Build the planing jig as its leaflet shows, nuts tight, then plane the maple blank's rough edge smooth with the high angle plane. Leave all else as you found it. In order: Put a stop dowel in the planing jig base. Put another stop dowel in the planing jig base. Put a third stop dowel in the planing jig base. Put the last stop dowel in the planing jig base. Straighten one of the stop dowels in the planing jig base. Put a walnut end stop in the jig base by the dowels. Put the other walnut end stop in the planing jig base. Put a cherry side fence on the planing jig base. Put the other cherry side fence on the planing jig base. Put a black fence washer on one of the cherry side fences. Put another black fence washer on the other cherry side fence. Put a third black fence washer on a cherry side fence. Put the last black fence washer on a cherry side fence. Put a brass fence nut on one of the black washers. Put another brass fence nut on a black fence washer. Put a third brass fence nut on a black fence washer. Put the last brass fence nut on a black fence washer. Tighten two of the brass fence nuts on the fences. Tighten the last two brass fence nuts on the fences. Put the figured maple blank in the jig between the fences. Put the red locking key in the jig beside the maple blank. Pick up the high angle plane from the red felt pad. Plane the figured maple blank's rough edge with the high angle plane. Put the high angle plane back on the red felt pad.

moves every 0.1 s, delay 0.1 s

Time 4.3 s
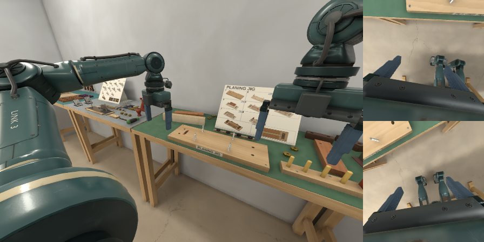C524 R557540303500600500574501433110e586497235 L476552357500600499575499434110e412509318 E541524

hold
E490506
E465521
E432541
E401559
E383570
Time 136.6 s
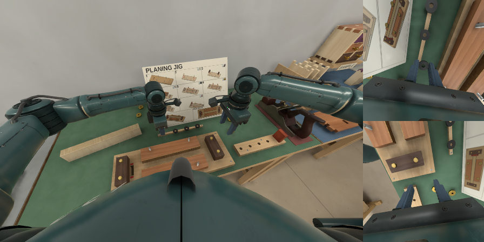C549 R541602332500600500474500597041e606545293 L475612329501600500526500404025e404555301 E500549

R465515530 L486489454
R465515530 L487493458
R466515530 L490491467
R470514527 L494494480
R475512522 L498498491
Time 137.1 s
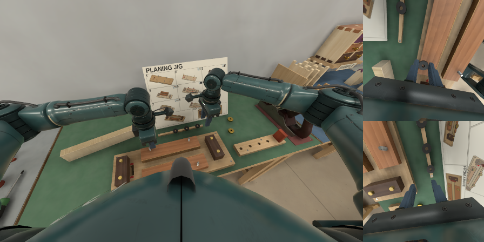C549 R523611347500600500474500597040e585550305 L469606311501600500526500404025e395554295 E500549

R486507513e482500507
hold
R500499501 L500500500
hold
L499501500
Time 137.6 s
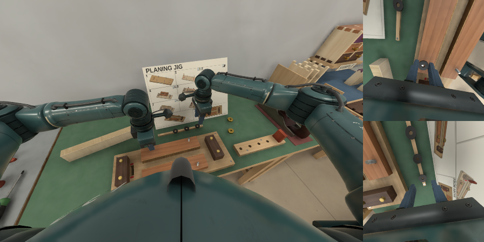C549 R520613351500600500474500597040e581550307 L469606310501600500526500404025e395554295 E500549

L496505499
L492510497
L493511498
L497510500
L500511500
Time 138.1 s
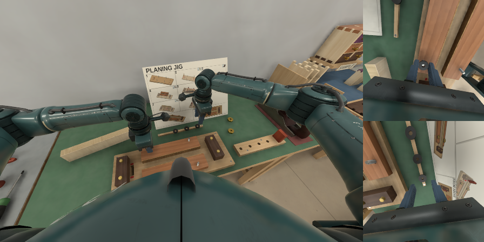C549 R520613351500600500474500597040e581550307 L466611309501600500527499404025e392556293 E500549

L501512500
L500508500
L500503500
hold
hold
L500500500500500500513
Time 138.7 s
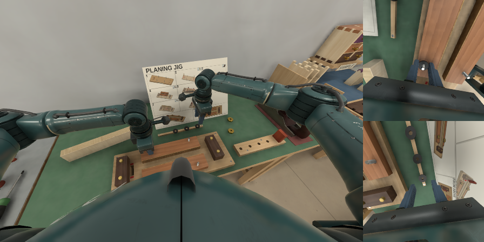C549 R520613350500600500474500597040e581550307 L466614309501600500526500404025e393558292 E500549

hold
hold
hold
hold
hold
L499486500
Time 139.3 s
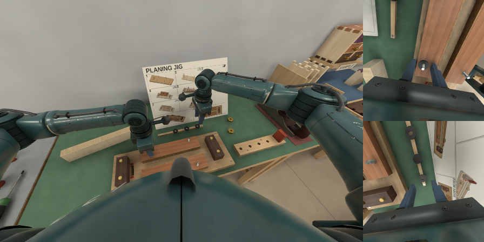C549 R520613350500600500474500597040e581550307 L466614309501600500526500404038e393558292 E500549

L496474502
L484473507
L472477513
L464480517
L463483518500500501500
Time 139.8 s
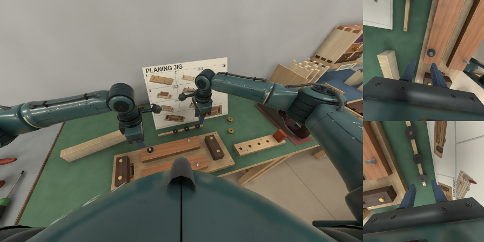C549 R520613350500600500474500597040e581550307 L456602314501600500526500404038e385550288 E500549

L465485516
L472489513e487488487
L484493508
L495498503
hold
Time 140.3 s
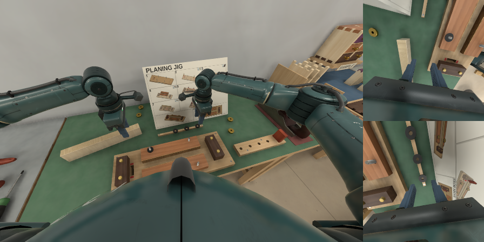C549 R520612350500600500474500597040e581550307 L444596320500600500526500404038e379545282 E500549

hold
hold
R500512499
R499524498
R499528498
R500523499
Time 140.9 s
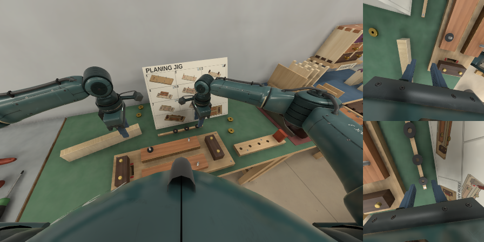C549 R519620350500600500474500597040e580554306 L444597320500600500526500404038e379545282 E500549

R500515500
R500509500
R500504500
hold
hold
